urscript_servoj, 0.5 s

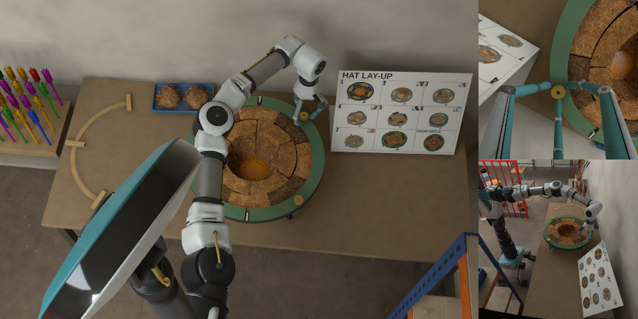R joints 125 74 76 50 -106 -83 -131, -126 -861 140, -1 0 -100, 99 13 -1, 37, tips 0 -25 199, 22 12 199, -22 13 199. Torso joints 312. Base. Camera -141 179 1748, 11 -46 -88, -98 -18 -2
servoj([2.1736, 1.2861, 1.3210, 0.8757, -1.8585, -1.4535, -2.2935])
rq_move(201)
set_thumb([0.000, -0.025, 0.199])
set_index([0.022, 0.012, 0.199])
set_middle([-0.022, 0.013, 0.199])
set_torso([0.312])
set_base([0.000, 0.000, 0.0000])

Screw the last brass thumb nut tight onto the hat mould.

servoj([2.2317, 1.2782, 1.3053, 0.8843, -1.8967, -1.4297, -2.8640])
rq_move(240)
set_thumb([0.000, -0.014, 0.197])
set_index([0.009, 0.005, 0.196])
set_middle([-0.010, 0.005, 0.196])
set_base([0.000, 0.000, 0.0002])
